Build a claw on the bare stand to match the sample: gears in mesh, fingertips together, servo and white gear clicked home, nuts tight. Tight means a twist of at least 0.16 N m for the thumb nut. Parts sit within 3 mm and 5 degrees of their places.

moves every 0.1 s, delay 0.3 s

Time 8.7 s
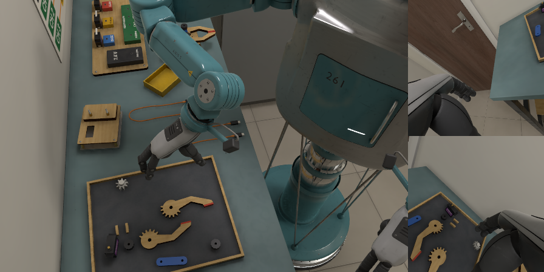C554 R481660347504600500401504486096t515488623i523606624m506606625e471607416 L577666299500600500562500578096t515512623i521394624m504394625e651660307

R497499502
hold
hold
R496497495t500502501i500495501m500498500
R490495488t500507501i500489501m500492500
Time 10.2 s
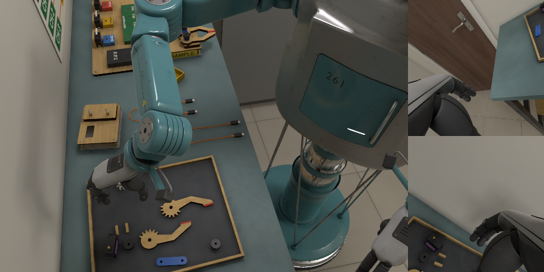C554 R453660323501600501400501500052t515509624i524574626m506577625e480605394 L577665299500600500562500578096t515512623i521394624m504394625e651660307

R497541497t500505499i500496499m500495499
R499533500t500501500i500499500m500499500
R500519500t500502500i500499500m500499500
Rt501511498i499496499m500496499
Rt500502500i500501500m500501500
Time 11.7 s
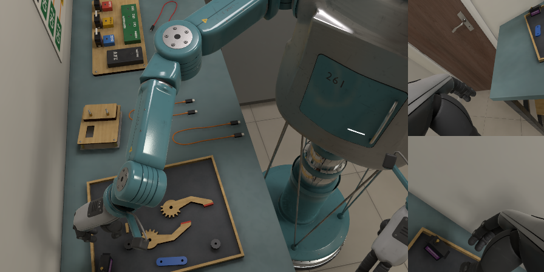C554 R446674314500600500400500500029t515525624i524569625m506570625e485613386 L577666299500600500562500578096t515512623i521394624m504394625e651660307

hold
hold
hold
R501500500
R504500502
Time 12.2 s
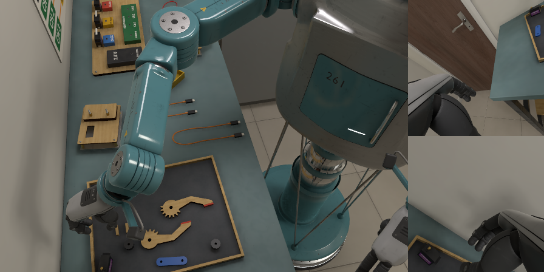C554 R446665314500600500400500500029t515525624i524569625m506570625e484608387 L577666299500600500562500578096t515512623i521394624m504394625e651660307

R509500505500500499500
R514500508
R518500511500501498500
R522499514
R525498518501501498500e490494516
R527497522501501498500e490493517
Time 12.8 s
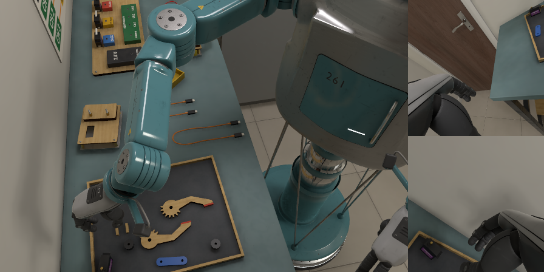C554 R450665317501600500400501500029t515525624i524569625m506570625e482608390 L577666299500600500562500578096t515512623i521394624m504394625e651660307

R528497527e489495520
R529496530501501499500e489497522
R528496532501502500500e490497521
R527495532e491496521
R524495532500501501500e492496521
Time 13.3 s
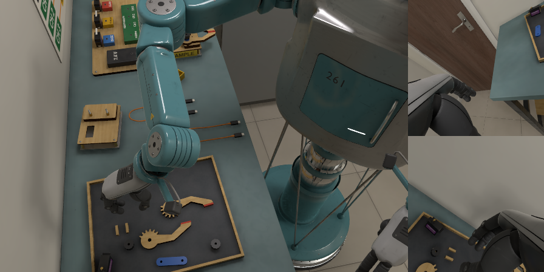C554 R464664328503600500400503502030t515525624i524569625m506570625e476605401 L577666299500600500562500578096t515512623i521394624m504394625e651660307

R521494530
R517495527
R513496522501500501500
R509497515
R505499508
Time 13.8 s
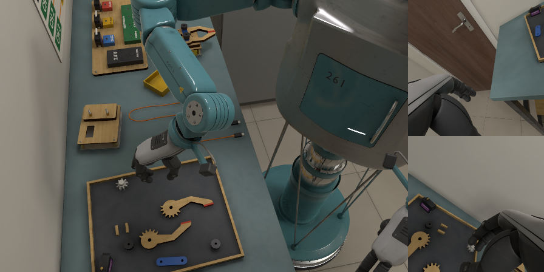C554 R477661344501600500400501503030t515525624i524569625m506570625e472604411 L577666299500600500562500578096t515512623i521394624m504394625e651660307

R502500503
hold
hold
R496497495499500500500
R491495489498500500500
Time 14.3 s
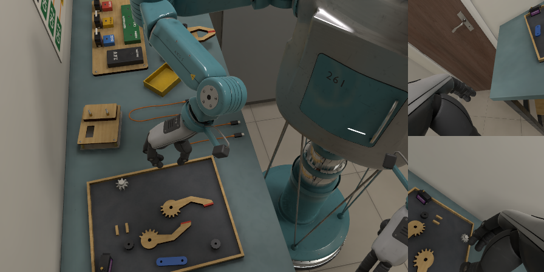C554 R480660350500600500400500503030t515525624i524569625m506570625e472604413 L577666299500600500562500578096t515512623i521394624m504394625e651660307

R484496480497500500500
R478499472496500500500e503498490
R472500463495500500500e505499484
R467500458494500501500e507501479
R464500454494500501500e509503477
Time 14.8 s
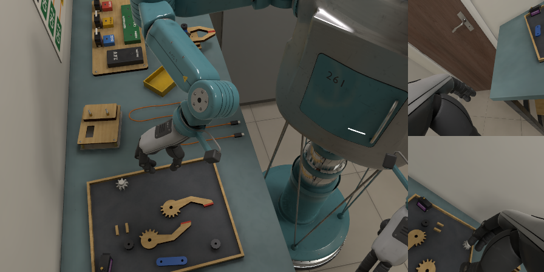C554 R474659342500600497400500503030t515525624i524569625m506570625e472603410 L577666299500600500562500578096t515512623i521394624m504394625e651660307

R462500453493500501500e511504475
R462501453493500501500e514505471
R463505454493500501500e518508467
R467517458493500501500e521515466
R473530465494500501500e525522466
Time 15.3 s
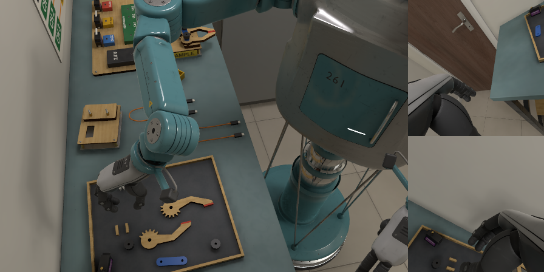C554 R455659319500599487400501504030t515525624i524569625m506570625e478605397 L577666299500600500562500578096t515512623i521394624m504394625e651660307

R483541478496500501500e522526475
R492544490e517525485
R498540497e511522492
R500531499e509517495
R500518500e505510497
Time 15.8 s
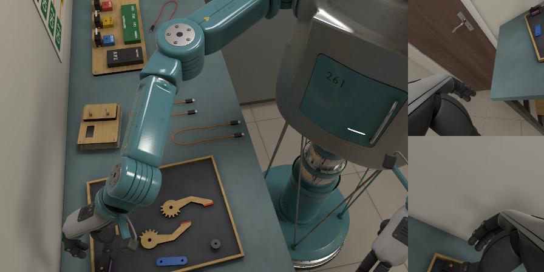C554 R444675304500598480400501504030t515525624i524569625m506570625e489615382 L577666299500600500562500578096t515512623i521394624m504394625e651660307

R500507500
R500501500
hold
hold
R500505500
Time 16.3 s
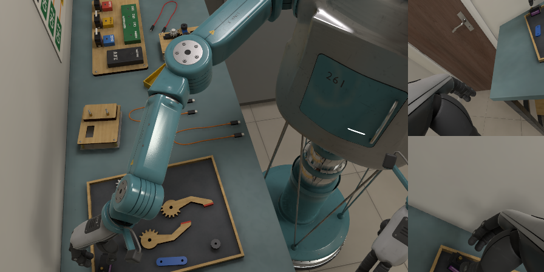C554 R444683303499598479400500504030t515525624i524569625m506570625e491620381 L577666299500600500562500578096t515512623i521394624m504394625e651660307

R500509500
R501512500
R500512500
R500513500
R500512500
R500509500
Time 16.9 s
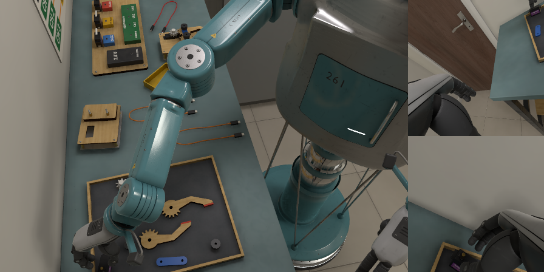C554 R444688303499598479400500504030t515525624i524569625m506570625e493622380 L577666299500600500562500578096t515512623i521394624m504394625e651660307

R500507500
hold
hold
hold
Rt500502500i500497500m500498500
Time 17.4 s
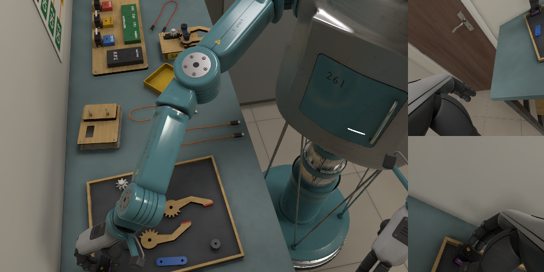C554 R444692303499598479400500504030t515525624i524569625m506570625e496625378 L577666299500600500562500578096t515512623i521394624m504394625e651660307

Rt500504500i500495500m500495500
Rt500504500i500495500
Rt500504500i500495500m500495500
Rt500504500i500495500m500495500
Ri500494500m500495500
Rt499500500i500499500m501500500
Rt500508497i499496498m500497498
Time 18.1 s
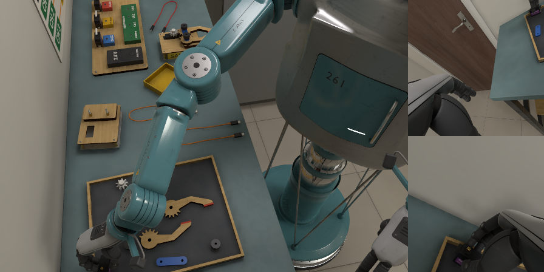C554 R444692303499598479400500504019t516529624i524563626m506564625e496625378 L577666299500600500562500578096t515512623i521394624m504394625e651660307

Rt501517495i498493497m500494497
Rt502521493i498490497m499491496
hold
Ri499489496m499490496
hold
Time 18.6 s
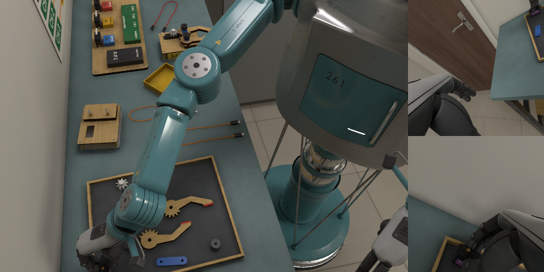C554 R444692303499598479400500504015t515531624i524561625m507562625e496625378 L577666299500600500562500578096t515512623i521394624m504394625e651660307

R500498500
R500496500
R500493500
R500491500
R499490500
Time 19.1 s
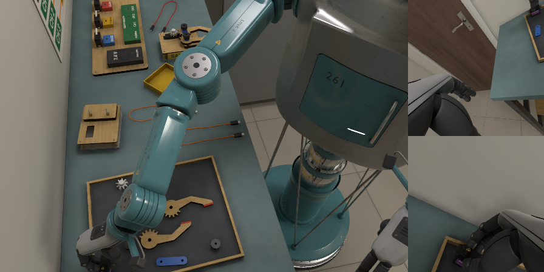C554 R444692303499598479400500504015t515531624i524560625m506561625e495625378 L577666299500600500562500578096t515512623i521394624m504394625e651660307

R499490500
R500489500
R501489500t503520493
R500493500
hold
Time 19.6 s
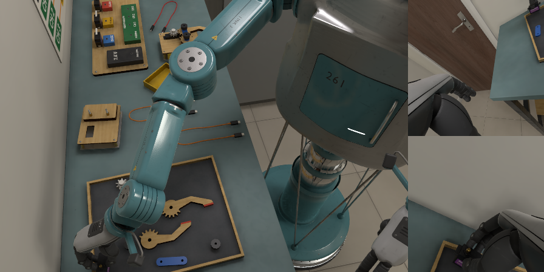C554 R444687303499598479400500504015t515531624i524560625m506561625e493622380 L577666299500600500562500578096t515512623i521394624m504394625e651660307

hold
hold
hold
R502494505500501500500
R505489512500503500500
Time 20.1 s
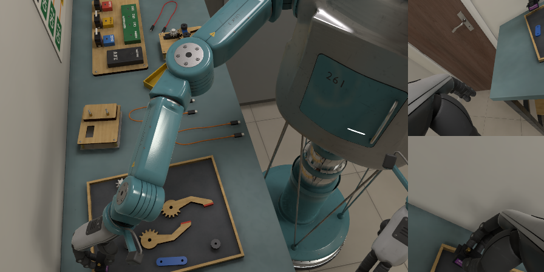C554 R444685303499598479400500504015t515531624i524560625m506561625e492621380 L577666299500600500562500578096t515512623i521394624m504394625e651660307

R509491523500506500500e476489525
R514497534500509500500e475491530
R519500545500513500500e475493535
R522500552500515500500
R523501556501516499500
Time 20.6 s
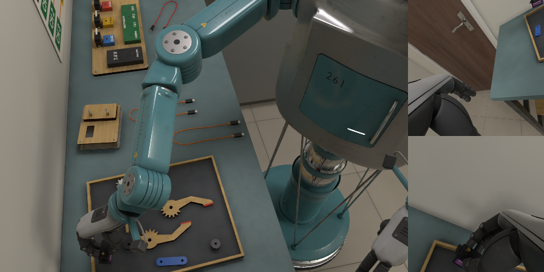C554 R447682312497598479401499512015t515531624i524560625m506561625e483618390 L577666299500600500562500578096t515512623i521394624m504394625e651660307

R524501557501516499500
R523501555501515499500e488499531
R522502551501514499500e491500527
R516511538501511499500e495505519
R510522524501507499500
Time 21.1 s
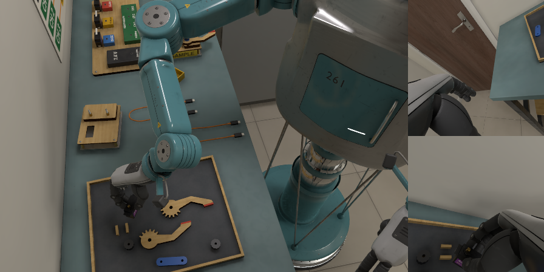C554 R459682340491598480407500538015t515531624i524560625m506561625e474617409 L577666299500600500562500578096t515512623i521394624m504394625e651660307

R505525511502504499500
R502520504
R501512501
R500506500t504520493
R500503500
